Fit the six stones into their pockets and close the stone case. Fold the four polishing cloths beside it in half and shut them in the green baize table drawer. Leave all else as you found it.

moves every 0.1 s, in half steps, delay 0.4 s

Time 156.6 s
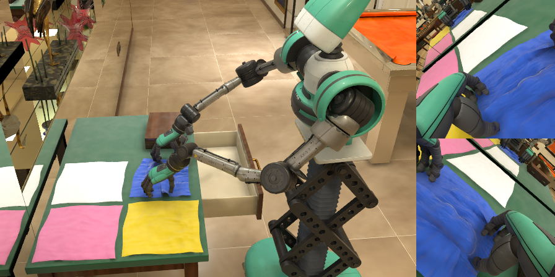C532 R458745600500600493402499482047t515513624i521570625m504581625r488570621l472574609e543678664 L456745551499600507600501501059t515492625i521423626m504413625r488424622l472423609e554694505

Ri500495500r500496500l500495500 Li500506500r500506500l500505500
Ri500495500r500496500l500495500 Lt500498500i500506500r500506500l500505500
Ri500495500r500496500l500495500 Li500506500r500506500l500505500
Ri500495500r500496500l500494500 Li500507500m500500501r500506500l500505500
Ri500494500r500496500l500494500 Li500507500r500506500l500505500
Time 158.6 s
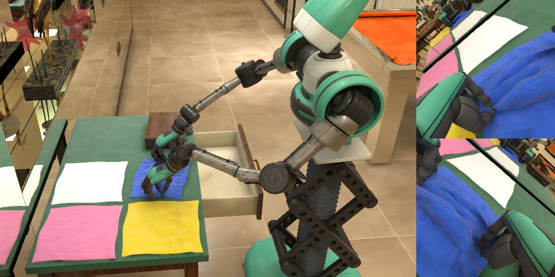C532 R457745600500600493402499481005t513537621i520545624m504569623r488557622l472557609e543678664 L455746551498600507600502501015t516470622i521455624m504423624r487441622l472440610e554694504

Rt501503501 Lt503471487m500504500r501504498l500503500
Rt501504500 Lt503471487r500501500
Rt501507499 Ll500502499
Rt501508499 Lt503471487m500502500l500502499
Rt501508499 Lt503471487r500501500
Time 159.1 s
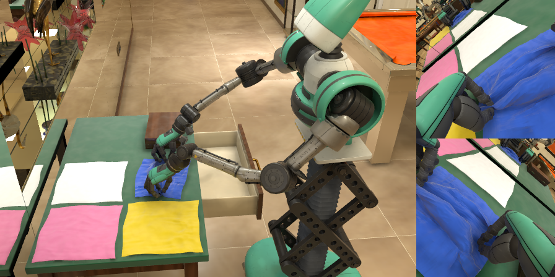C532 R457744600500600493402499482007t514539624i522548625m504574625r488556622l472550610e543678664 L456746551498600507600502501008t516467622i521453625m504435622r488450620l472446610e554694505

Rt502513495i498493497m500497499r500498499l500508500
Rt504527488i497486494m500493498r500497499 Lt504471486m500502499
Rt506537479i497479489m500490497r500496498 Li497521489l501501500
Rm500492498r501497499
Rt507521487i496485492r501498499
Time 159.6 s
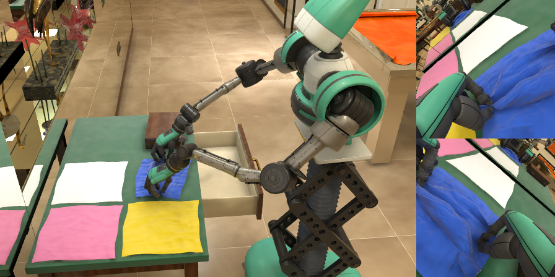C532 R457744600500600493402499482008t514540626i522549625m504576625r488556622l472549610e543678664 L455746551498600507600502501005t516465622i521452625m504438623r488451620l472450609e554694505

Rt504482508i500507503m500504503r500503502l500499500
Rt504486508i501505502m500499502r499499502l500494500
Rt505489506m500498502r499498501
Rt505496503m500497501r500495500l501494500
Rm500496500r500495500
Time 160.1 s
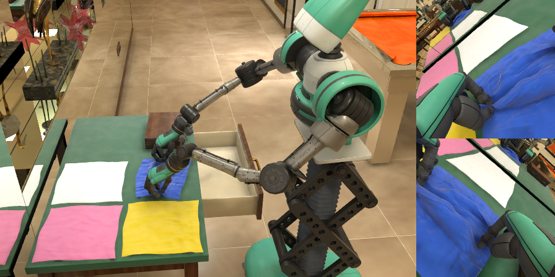C532 R457745600500600493402499481000t510557618i521544623m504568624r488552620l472557610e543678664 L455746551498600507600502501005t516465622i522452625m504438622r488452620l473451609e554694504

Rm500495500
Rt505496502
Rt505499501i500502501m500499500r500504500l499501500
Rt506513495i499495498m500496498l500505500
Rt508525488i498487494m500492497
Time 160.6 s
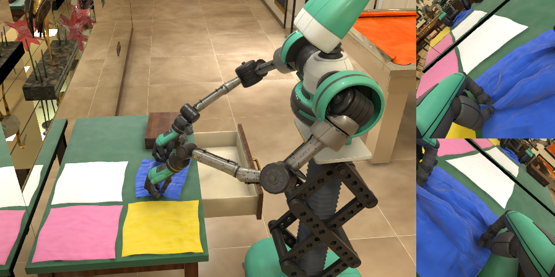C532 R457744600500600493402498481000t510551623i521546624m504567625r487548622l473550610e543678664 L455746551498600507600502501005t516465622i522452625m504438622r488452620l473451609e554694504

R503498500500500497500t509530483i497482491m500490496l500503500 L500498500
R501492501 L500492500501500499500
R500484500500500497500 L500486500
R500476500t510525485 L500482500
R499474499t509518490i498489495m501492497r500502500l500502500 L503480500t504472487
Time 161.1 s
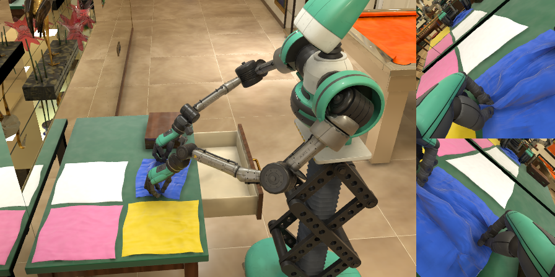C532 R457744600500600493402499481000t509557621i521546624m504565625r487551622l473554610e543678664 L455746551498600507600502501005t516464622i522451625m504438622r488452620l473451609e554694504

R499476499t507503498i499497498m501490499r500501500 L506476500
R500480497t505483503i500508501m500493500r500506500l500505500 L506474500499500499500
R501484496t505482503i501513502m500494500 L506476500
R501490496t504483503i501512502l500504500 L506478500
R500494497t504481502i502516501m500504500r500507500l500506500 L506480500
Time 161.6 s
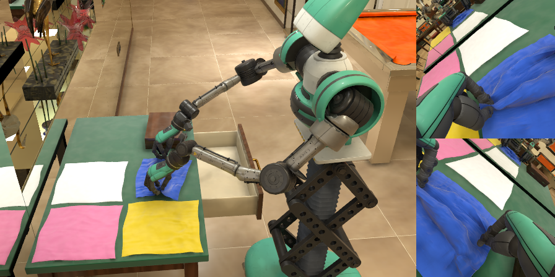C532 R457739600501600493402500481000t510556621i522546624m504564625r487553622l473555610e542676665 L456741551499600507600501501004t515463622i522451625m504438622r488452620l473451609e554694503

Rt501483501i500516500m500511500r500512500l500509500 L503482500
R500498497t501483500i499517500m500514500r500516500l499515500 L503486500
Rt500482500i499518500m500515500r500517500l499514500 L501492501
R501500499t501485500i499514499m500515500l500517499
Rr500510500 L500498500
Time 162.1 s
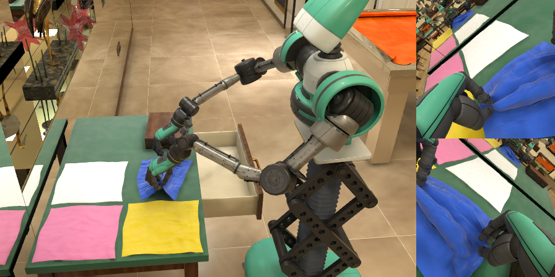C532 R457737599502600493402500481018t514531624i523563626m504563625r487563622l473564610e542676665 L457736551499600507600501501004t515463622i522451625m504438622r488452620l473451609e554694502

Ri500504500
Rl500502500
hold
hold
R500502500t500497501i500502500m500503500r500502500 L500500500503500500500
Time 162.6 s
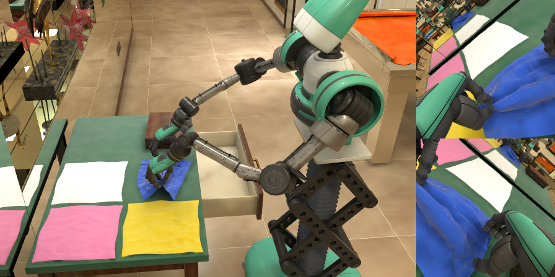C532 R457737599502600493402500481056t515511624i521582625m504583625r487582622l473585609e542676665 L457735551499600507600501501004t515463622i522451625m504438622r488452620l473451609e553694502

R501504499501500501500l500501500
R504508496504500501500t500498500m500502500 L501498499507502501500
R506512494507498501500 L503496497510502501500
R506516494507498501500l500501500 L503496497514502500500
R506518494506498503500 L503496497514502500500
R504518496504498501500l500501500 L503498497514502500500
